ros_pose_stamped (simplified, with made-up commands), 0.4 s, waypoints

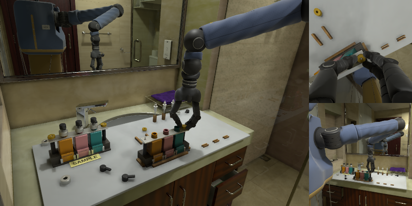R 672 -419 940, 0 0 -100, -67 -74 0, 13, tips 0 -19 176, 15 16 178, -15 16 178. Base. Camera 192 242 1348, 67 -65 -37, -68 -73 6
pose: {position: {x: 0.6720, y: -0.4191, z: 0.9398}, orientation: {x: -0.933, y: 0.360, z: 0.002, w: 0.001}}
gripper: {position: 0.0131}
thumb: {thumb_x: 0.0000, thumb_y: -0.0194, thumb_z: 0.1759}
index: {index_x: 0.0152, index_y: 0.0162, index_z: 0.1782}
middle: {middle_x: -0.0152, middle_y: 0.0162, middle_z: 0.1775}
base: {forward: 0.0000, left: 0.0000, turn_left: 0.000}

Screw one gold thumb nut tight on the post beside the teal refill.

pose: {position: {x: 0.6724, y: -0.4182, z: 0.9408}, orientation: {x: -0.933, y: 0.360, z: 0.002, w: 0.001}}
gripper: {position: 0.0004}
thumb: {thumb_x: 0.0000, thumb_y: 0.0060, thumb_z: 0.1643}
index: {index_x: 0.0152, index_y: -0.0032, index_z: 0.1697}
middle: {middle_x: -0.0152, middle_y: -0.0025, middle_z: 0.1701}
